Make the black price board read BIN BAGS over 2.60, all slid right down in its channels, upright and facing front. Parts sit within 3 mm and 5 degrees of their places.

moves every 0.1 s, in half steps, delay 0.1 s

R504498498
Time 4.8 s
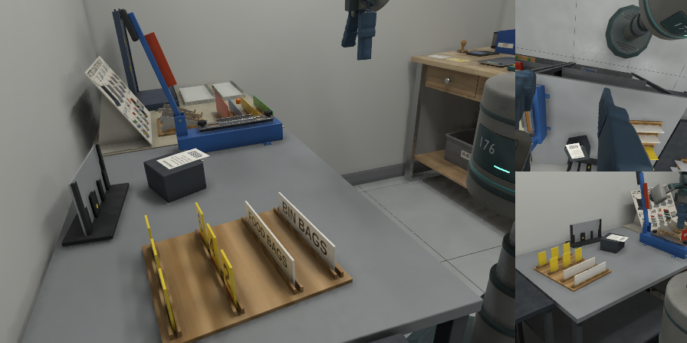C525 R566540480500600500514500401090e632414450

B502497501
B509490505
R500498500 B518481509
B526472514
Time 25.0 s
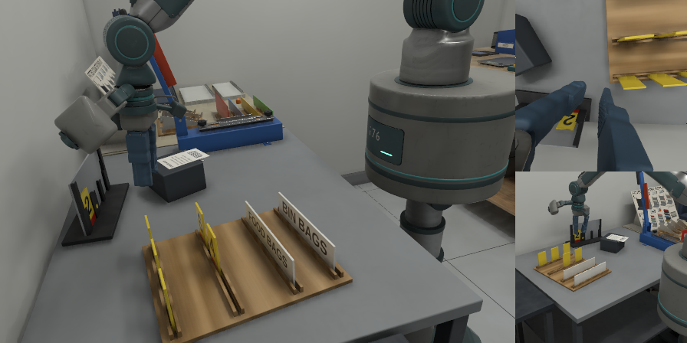C525 R446579405491600498494498400026e526462438

R556504479497578493500
R556506479497578493500
R557506481499578492500
R555506482499576494500
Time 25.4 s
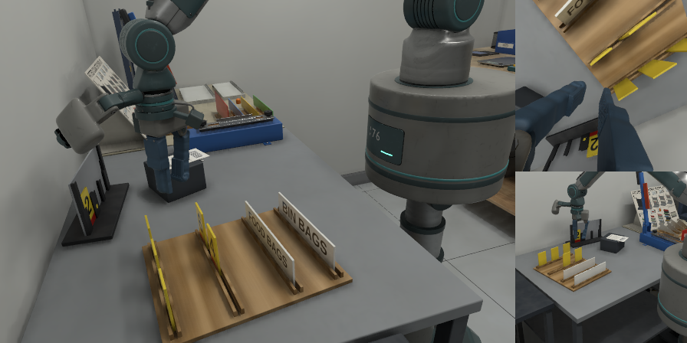C525 R458581400496600499436497423026e530458434

R548504485499564494500
R536504488500550496500
R523502492501532497500
R514500496501518497500
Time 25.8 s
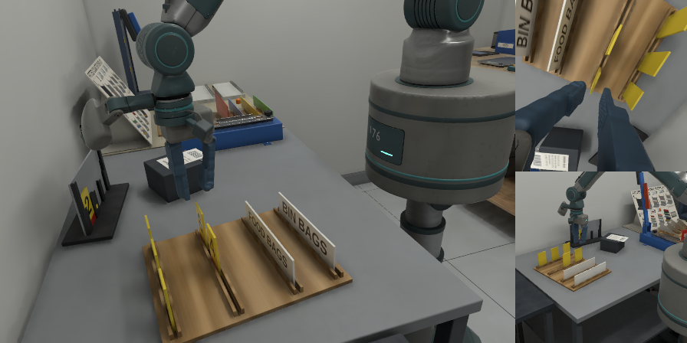C525 R466582397499600500411499454026e532457432

hold
hold
hold
hold
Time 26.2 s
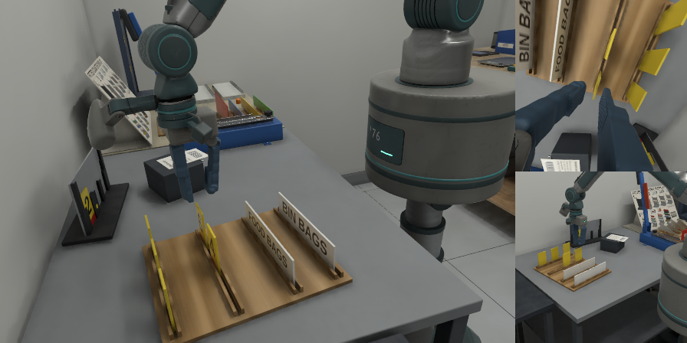C525 R468582396500600500408500461026e533457432

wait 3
R502496504
hold
hold
R502498504
hold
R502500504
R503512503
R503528503498502501500
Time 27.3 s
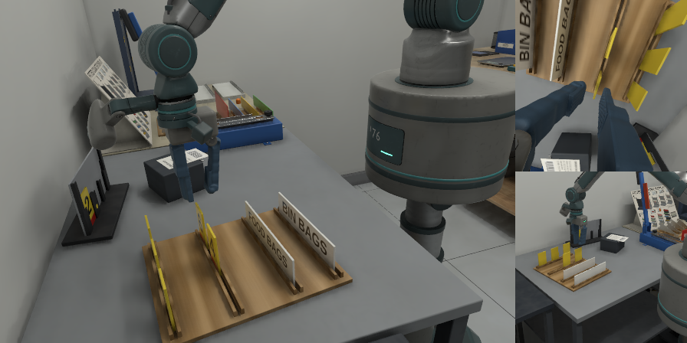C525 R468583396500600500408500461026e533457432

R503544503
R504550505
R504542505
R507530506
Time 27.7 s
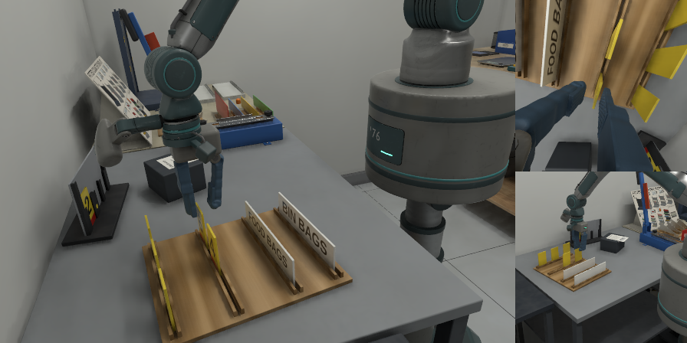C525 R469593397500600500408500462026e530462430

hold
R503502503
hold
R503498501500500500480
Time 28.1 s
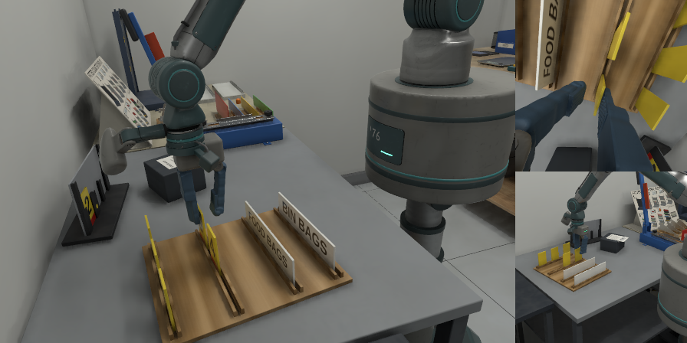C525 R469595397500600500408500462026e529463430

hold
hold
hold
hold
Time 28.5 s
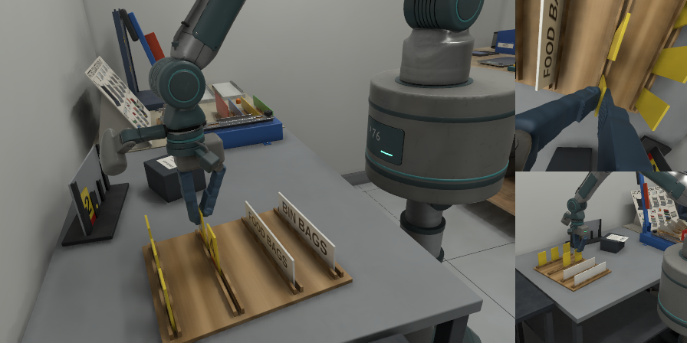C525 R469595397500600500408500462003e529463430

hold
R501482502
R501462502
R499430503501498502500
R496408506501492502500
R487408515499476503500
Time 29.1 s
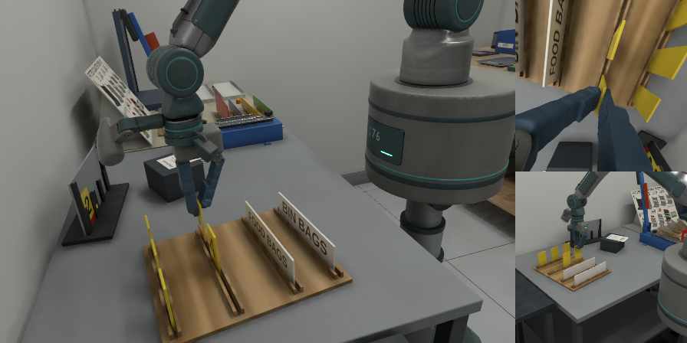C525 R469588397500600500408500461003e531459431

R476426524499458503500
R460458533502440504500
R454482538502428505500
R450496540502424505500
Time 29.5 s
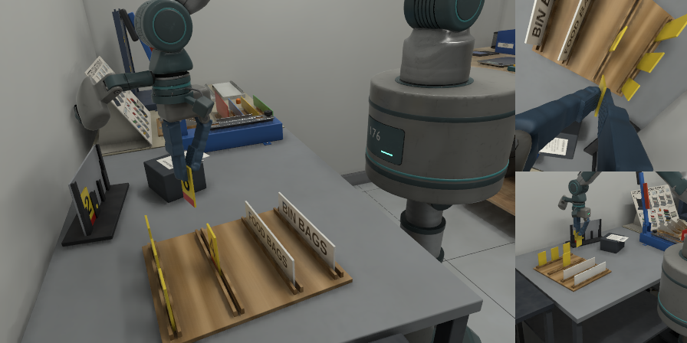C525 R464573401497600500422498438003e534452436

R451498542501424506500
R451500542503424507500
R451500542504422509500
R451498542506422508500
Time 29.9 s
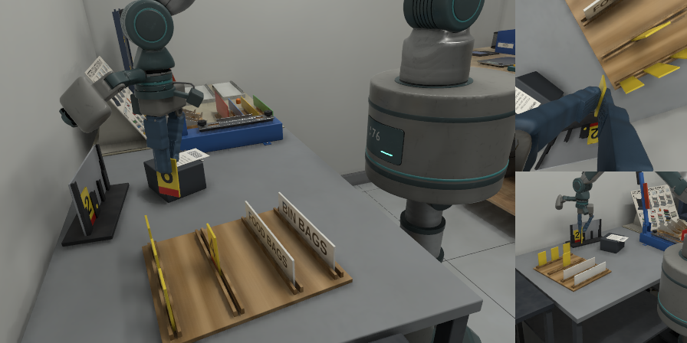C525 R452573410493600499473497404003e529455442

R451500542506422508500
R451500542506424508500
R450500540508424507500
R451498542510424507500
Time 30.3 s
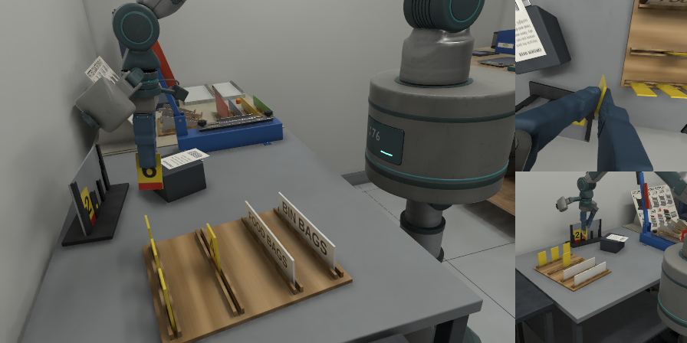C525 R443574418489599498522501402003e526458445

R452500539510424508500
R450498540509424509500
R452500539510424508500
R451498542513424509500
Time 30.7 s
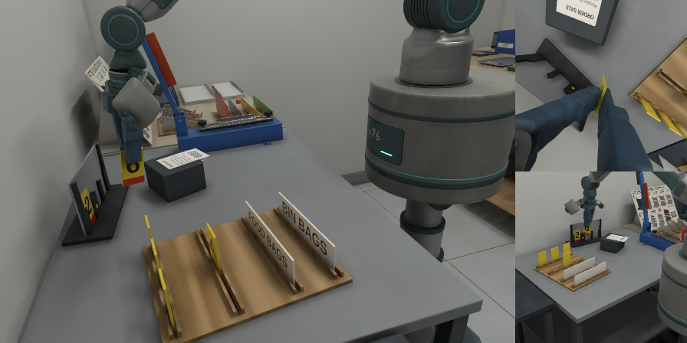C525 R432574426485599498569509428003e522462449

R452500539513424509500
R450498540513424509500
R454500538515426509500
R460500533515438509500
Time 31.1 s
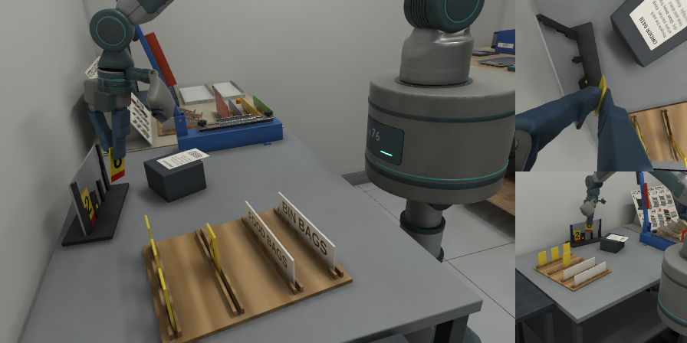C525 R420575435480598496597519483003e517470455

R472500526511452506500
R483496516507470506500
R491496509503484503500
R499496503501494502500
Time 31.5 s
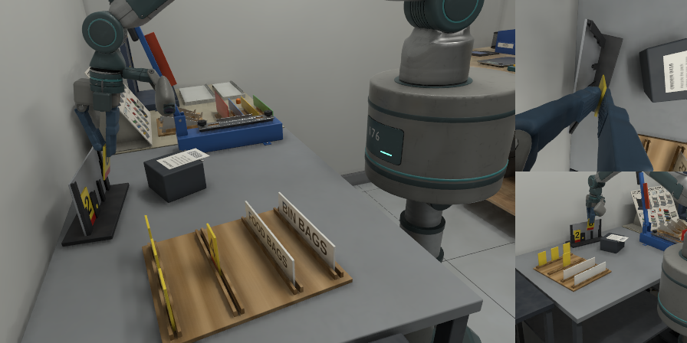C525 R414575440478597497597522513003e515473457

R502498499501498502500
R502496499
hold
R503498501500500500500
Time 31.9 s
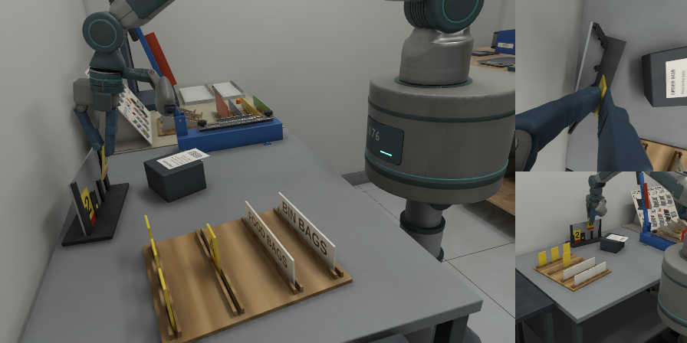C525 R414575440477597497596523516003e515473457

hold
hold
R504496498
hold
hold
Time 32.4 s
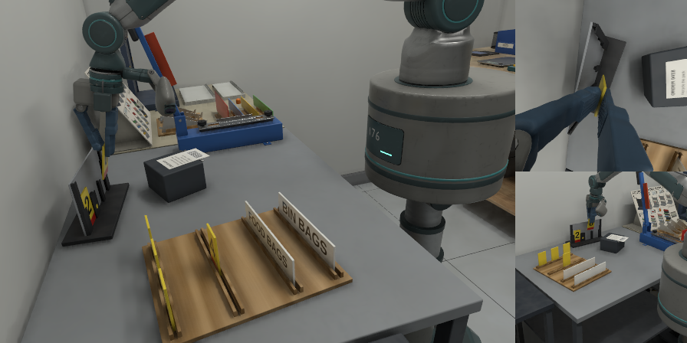C525 R414575440477597497596523516003e515473457

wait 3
R504496498
R504496498500498500500
hold
hold
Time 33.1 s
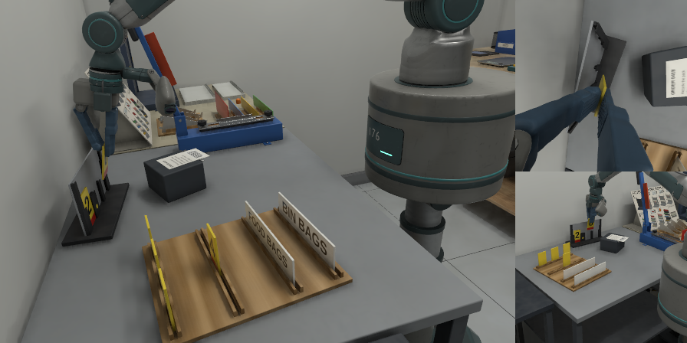C525 R414575440477597496596523517003e515473457

R490504498
R478510495499502498500
R468512492
R468510492501500497500
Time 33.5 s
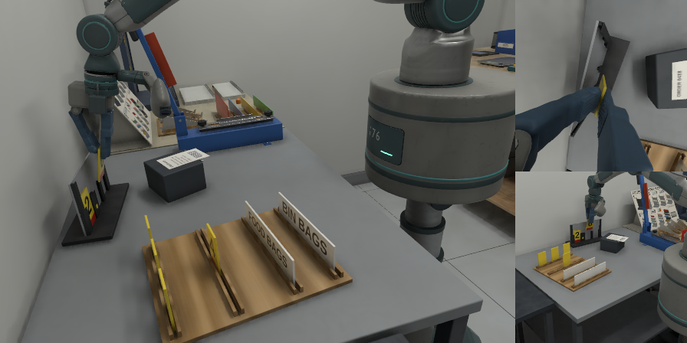C525 R409577439478598496596522516003e512481457

R473504494
R480502496
R485500496
R485500496
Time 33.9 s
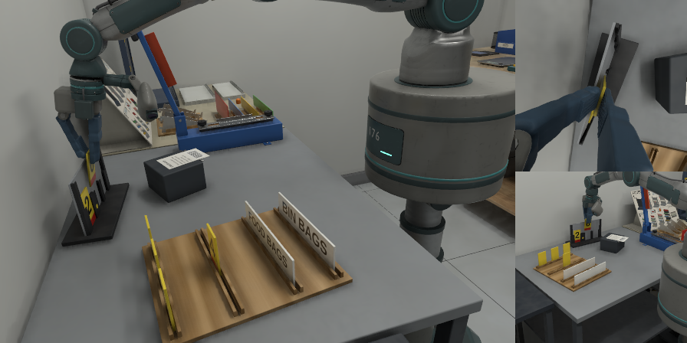C525 R405578438480598497596520517004e510490456

R490502498
R497500499500500504520
R500498500
R500498500
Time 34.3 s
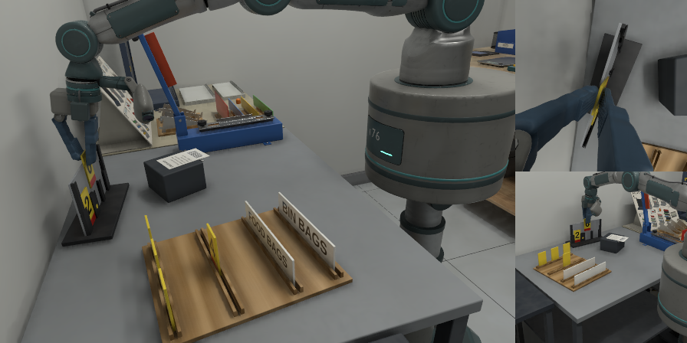C525 R403579438479598497596521517007e509496456

hold
hold
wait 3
R500500500
R500508500
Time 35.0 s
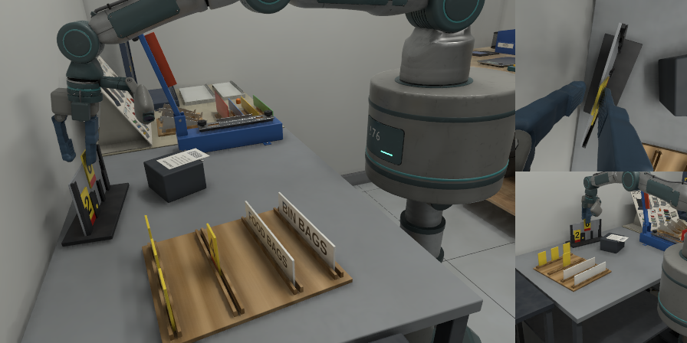C525 R403579438479598497596521517026e509496456

R502518499
R502532499
R500544500
R500552500
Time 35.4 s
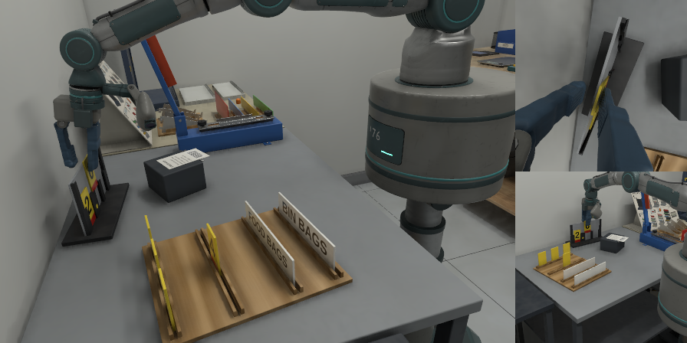C525 R403585438479598497596521517026e508500456

R500550500
R500540500
R502526499
R500510500
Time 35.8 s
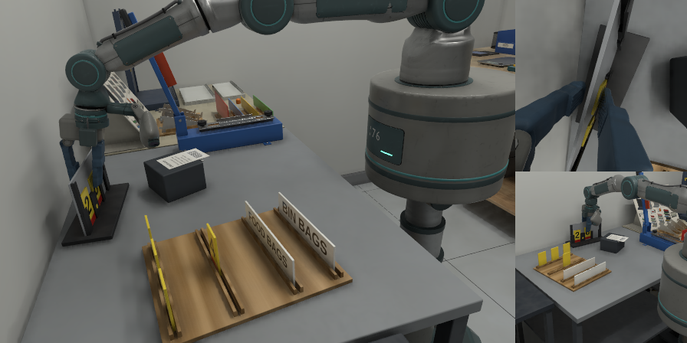C525 R403593438479598497596521517026e508505456

R502504499
hold
hold
R510494502
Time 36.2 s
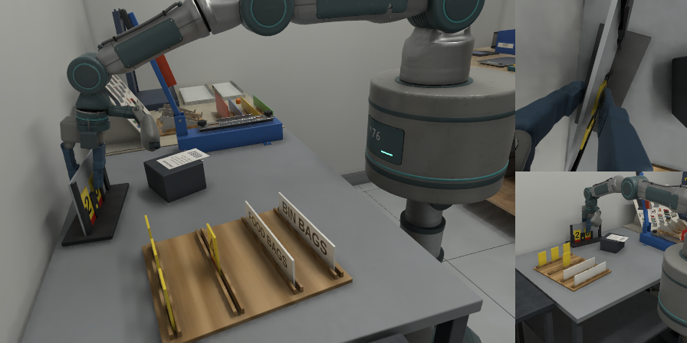C525 R403594438479598497596521517026e508506456

R517486503
R519458503
R516428502
R511406500500502500500
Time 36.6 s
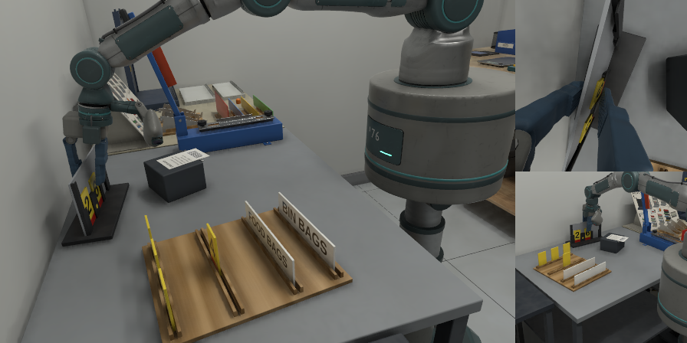C525 R405589438478597497596522517026e509497456

R514408496499506498500
R520434482496520495500
R529464467491538495500
R539490450489558494500
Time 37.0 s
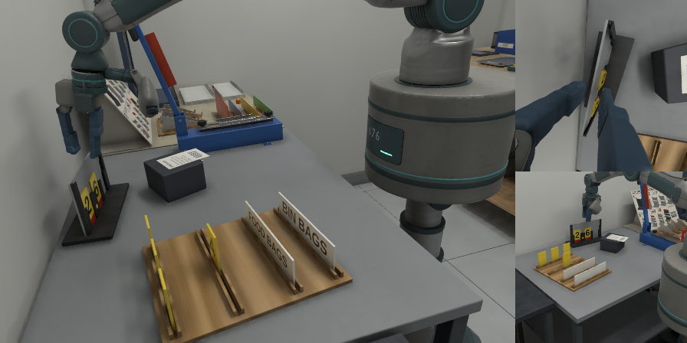C525 R409574435479598497598521502026e512483454

R545500440488570492500
R549506434487576491500
R549508434487576491500
R548506437488576492500
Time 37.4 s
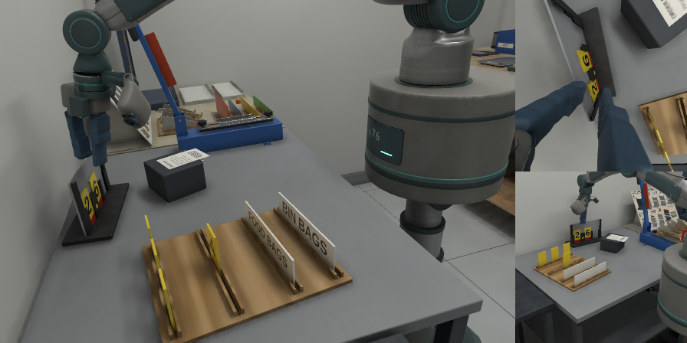C525 R417575422483599498586513451026e515478447

R550506436488576492500
R548506437488578492500
R547506435490578492500
R547508435492578493500
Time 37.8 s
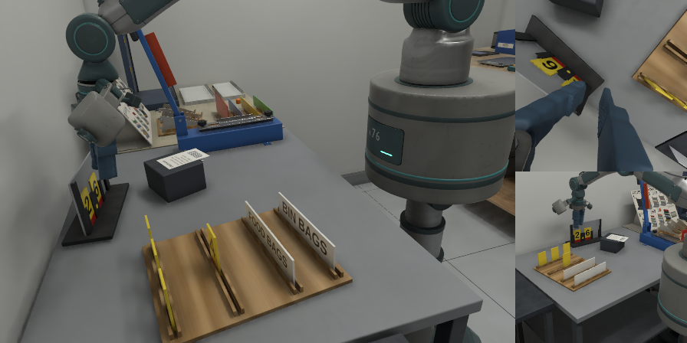C525 R426577410487599498553505415026e518476442

R548506437492576493500
R548506437492576493500
R548504437493578494500
R548508437495578494500
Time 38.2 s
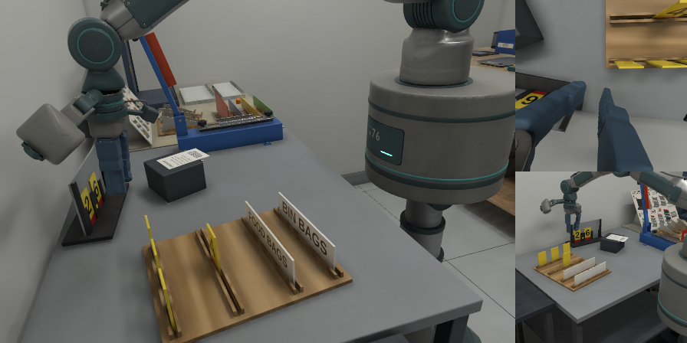C525 R436579395492600499493499400026e521477433

R548506437495578494500
R548506437495578494500
R546506437498578495500
R546506437498576495500
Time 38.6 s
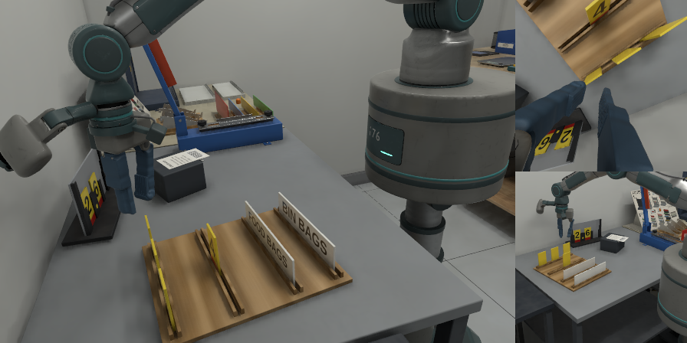C525 R444580383496600499447497416026e524478427

R545508438498574495500
R539504450500564496500
R531502462500550496500
R522500477499532498500
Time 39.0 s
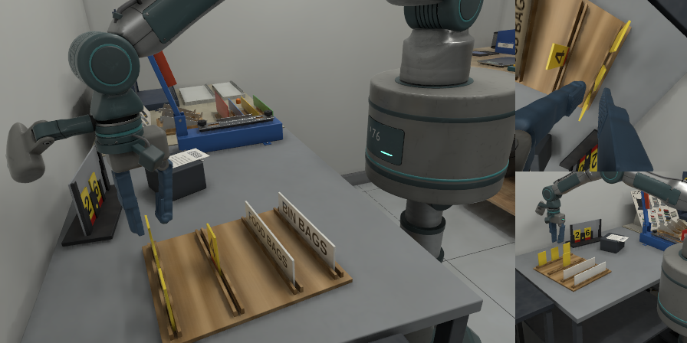C525 R453582370500600500411500454026e527481419

R513500490499518498500
hold
R503498501
hold
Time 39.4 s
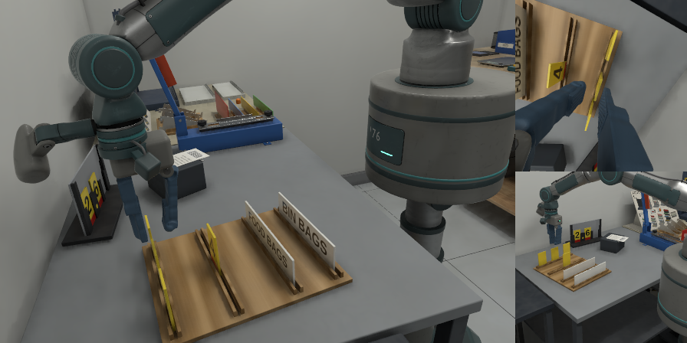C525 R455583368500600500408500462026e528482418

hold
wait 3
R502496505
R501496506
hold
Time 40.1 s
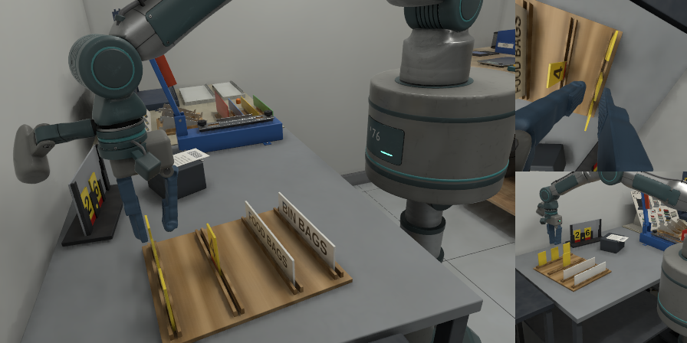C525 R455582368500600500408500462026e528482418

R502496504
hold
R503498503
R500512504
R499528507498502501500
R499544507
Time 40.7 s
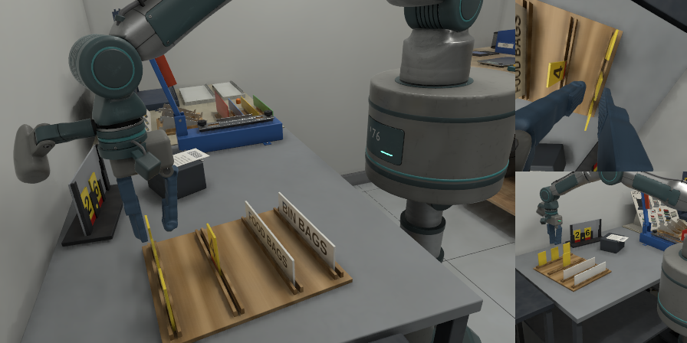C525 R454584368500600500408500462026e527484418

R502548505
R504542505501500502500
R504528505
R507512506
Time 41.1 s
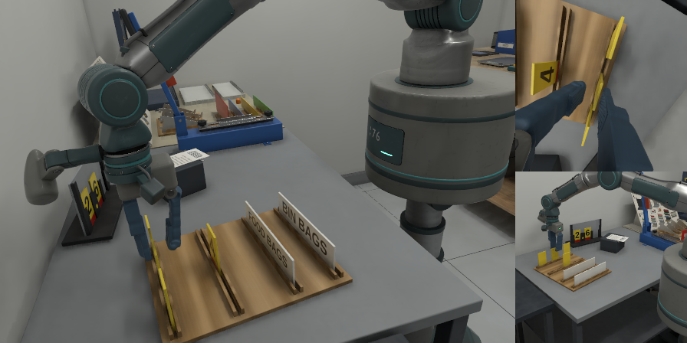C525 R454593369500600500407500462026e526488418

hold
hold
R501498502500500500480
R501498502
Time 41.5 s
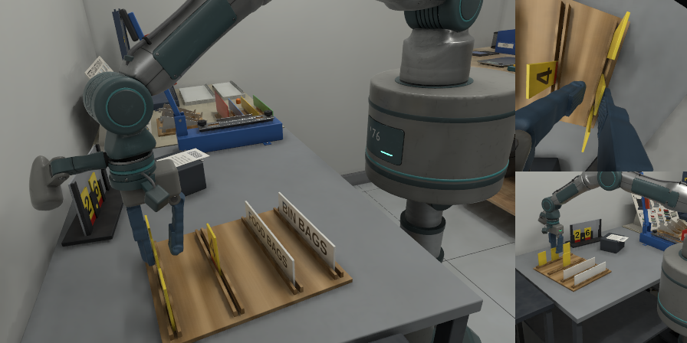C525 R455595369499600500407500462026e526488418

hold
hold
hold
hold
R502480504500500500497
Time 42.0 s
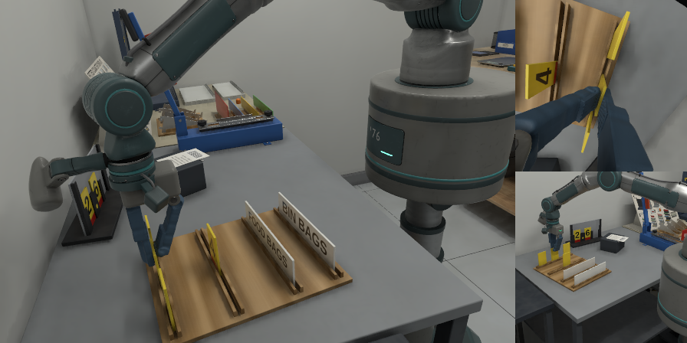C525 R455595369500600500407500462004e526488417

R502460504
R501428506498496501500
R501408513498490501500
R494406527499474503500
